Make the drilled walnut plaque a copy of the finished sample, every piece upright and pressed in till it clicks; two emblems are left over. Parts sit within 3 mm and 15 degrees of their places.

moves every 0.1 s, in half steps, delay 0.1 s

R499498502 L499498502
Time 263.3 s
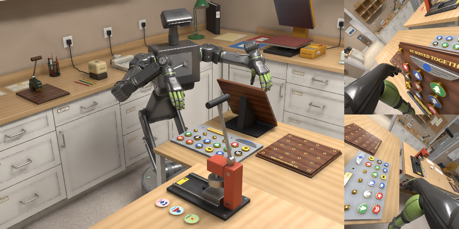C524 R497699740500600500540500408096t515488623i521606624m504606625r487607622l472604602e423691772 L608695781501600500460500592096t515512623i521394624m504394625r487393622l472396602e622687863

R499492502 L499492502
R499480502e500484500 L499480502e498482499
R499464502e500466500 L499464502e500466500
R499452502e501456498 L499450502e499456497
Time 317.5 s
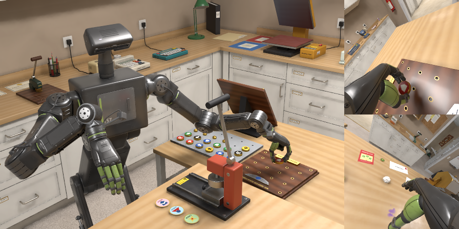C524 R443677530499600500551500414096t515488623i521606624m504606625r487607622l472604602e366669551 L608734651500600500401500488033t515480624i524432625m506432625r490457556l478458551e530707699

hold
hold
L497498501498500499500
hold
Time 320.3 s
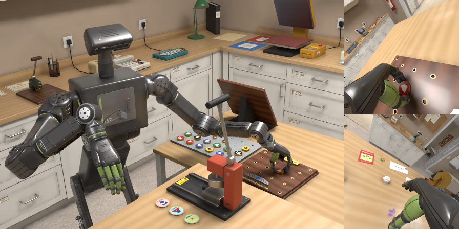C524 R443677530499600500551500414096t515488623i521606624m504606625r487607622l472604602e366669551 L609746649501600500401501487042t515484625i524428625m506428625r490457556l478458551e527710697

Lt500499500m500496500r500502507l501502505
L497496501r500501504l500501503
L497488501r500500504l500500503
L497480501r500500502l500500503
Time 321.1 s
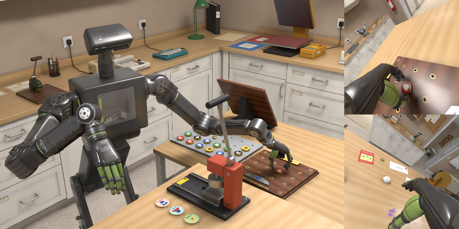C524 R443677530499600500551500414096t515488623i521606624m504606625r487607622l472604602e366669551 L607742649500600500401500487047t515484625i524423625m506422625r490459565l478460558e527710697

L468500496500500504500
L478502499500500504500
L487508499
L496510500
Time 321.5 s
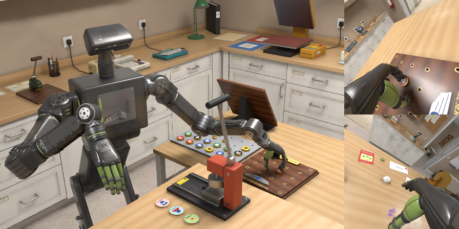C524 R443677530499600500551500414096t515488623i521606624m504606625r487607622l472604602e366669551 L601743649497600500401497487047t515484625i524423625m506422625r490460566l479460559e526711699

L498512499
L497516501
L496518500
L496522500i500498501
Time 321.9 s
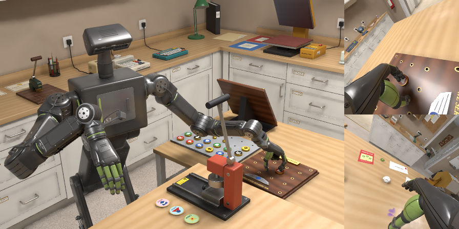C524 R443677530500600500551500414096t515488623i521606624m504606625r487607622l472604602e366669551 L602744648499600499401499487046t515484625i524424625m506424624r490460566l479460559e525712699

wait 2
Li500497501m500498502
Li500496501m500497502
L496518503t500502500i500494501m501495502
L496504503i501493500m501494501
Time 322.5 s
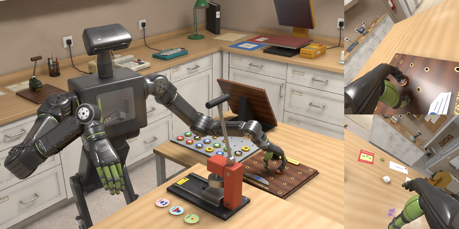C524 R443677530500600500551500414096t515488623i521606624m504606625r487607622l472604602e366669551 L602744648500600499401500487045t515484625i523425625m506424625r490460566l479460559e525712699

L496488503i501492500m501494501
L499470506m501495501
L496454516499502502500i500501500m500499500
L482454545498506499500i500503500m500502500
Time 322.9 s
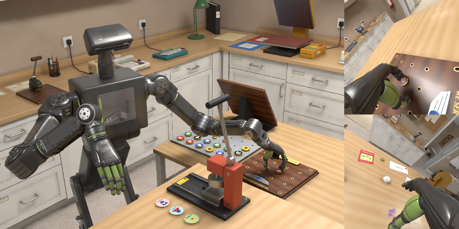C524 R443677530499600500551500414096t515488623i521606624m504606625r487607622l472604602e366669551 L601742649497600500401497487054t515486625i524417626m507418626r490460566l479460559e526711699

L470462577501510498500m499503499
L461474607501512498500i500502500
L455484621499512497500
L454494628499512497500
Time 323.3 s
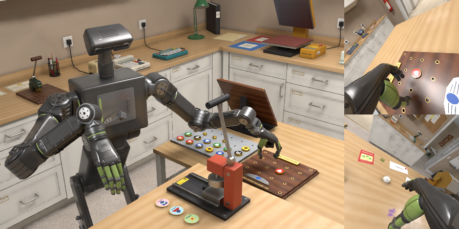C524 R443677530499600500551500414096t515488623i521606624m504606625r487607622l472604602e366669551 L596734664498600500400498493051t515486625i524420626m506420625r490460566l479460559e520710714

L456498629501514498500
L456502624501514498500
L459504614501512498500
L465508595501508498500e431486546
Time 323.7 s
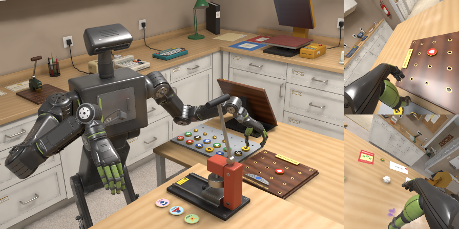C524 R443677530499600500551500414096t515488623i521606624m504606625r487607622l472604602e366669551 L586734692500600499400500504051t515486625i524420626m506421625r490460566l479460559e501711731

L473514572500506500500
L484518541
L494518515
L499510502
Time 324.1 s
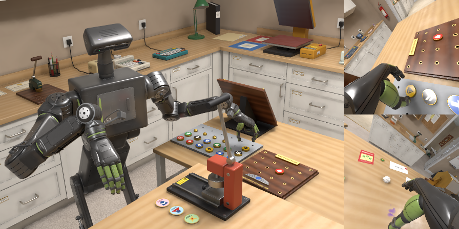C524 R443677530499600500551500414096t515488623i521606624m504606625r487607622l472604602e366669551 L581737708500600499400500509051t515486625i524420626m506421625r490460566l479460559e489709739

hold
L498500499
hold
hold
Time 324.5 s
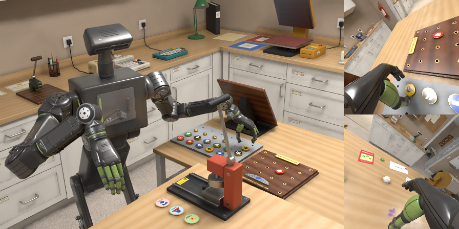C524 R443677530499600500551500414096t515488623i521606624m504606625r487607622l472604602e366669551 L581738708500600499400500509051t515486625i524420626m506421625r490460566l479460559e488709738

hold
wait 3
L500506500501500498500
L500518500
L499528502
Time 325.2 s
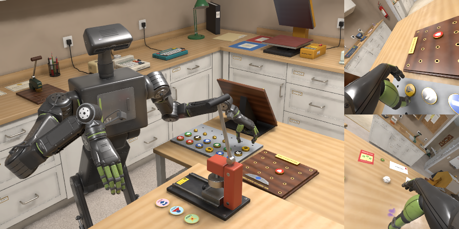C524 R443677530499600500551500414096t515488623i521606624m504606625r487607622l472604602e366669551 L581739708500600500400500509051t515486625i524420626m506421625r490460566l479460559e488709738

L499532502
L498528499
L498522499
L497516501
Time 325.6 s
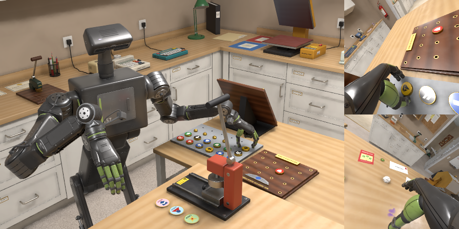C524 R443677530499600500551500414096t515488623i521606624m504606625r487607622l472604602e366669551 L581745708501600500400501509051t515486625i524420626m506421625r490460566l479460559e486711737

L497508501
L500502500
hold
hold
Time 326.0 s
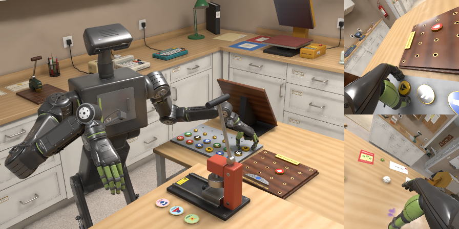C524 R443677530499600500551500414096t515488623i521606624m504606625r487607622l472604602e366669551 L581748708501600500400501509051t515487625i524420626m506421625r490460566l479460559e486712736

L499502502t501499500
L499502502501500503500
Lt501498500
L498502499500500500500
hold
